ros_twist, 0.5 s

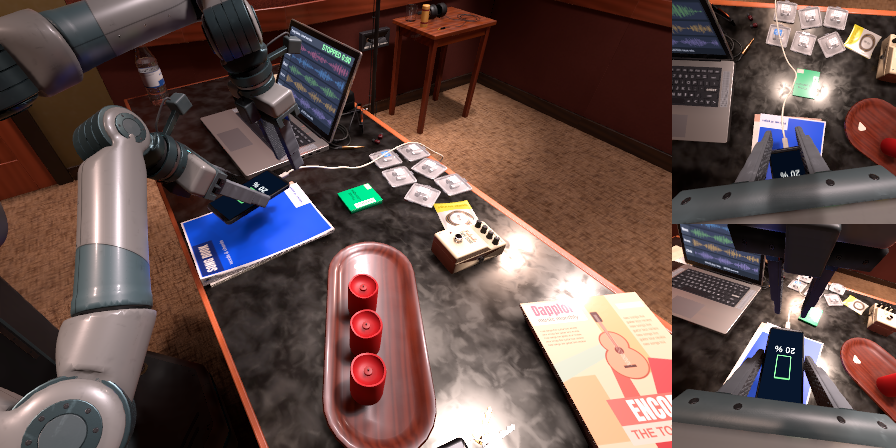R 425 332 121, 34 59 -74, 87 -50 0, 73. L 477 420 147, 14 21 -97, 86 -52 1, 42. Camera 730 -153 560, -19 69 -70, 97 24 -2

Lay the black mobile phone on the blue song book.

right_twist: {linear: {x: -0.010, y: 0.014, z: -0.083}, angular: {x: 0.00, y: -0.01, z: -0.14}}
right_gripper: {position: 0.063}
left_twist: {linear: {x: 0.078, y: 0.130, z: 0.125}, angular: {x: 0.22, y: -0.18, z: -0.38}}
left_gripper: {position: 0.060}
